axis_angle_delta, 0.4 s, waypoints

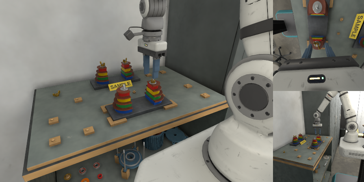R 451 -28 147, -1 0 -100, 100 6 -1, 44. Base. Camera -33 296 372, 78 -42 -46, -48 -88 -1

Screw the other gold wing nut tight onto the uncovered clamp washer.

position: 6.3 7.9 2.9; rotation: -0.01 -0.01 1.00 8.2
base: 0.0 0.0 0.0
